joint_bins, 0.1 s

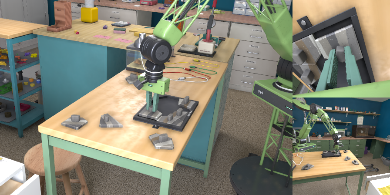R joints -7 41 100 0 39 -32, 868 100 23, -1 0 -100, 63 -78 -1, 16. Torso joints 588. Base. Camera 1306 1069 554, -36 -84 -41, -93 37 6

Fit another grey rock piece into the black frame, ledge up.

128 129 127 128 128 128 19 128 128 128 128
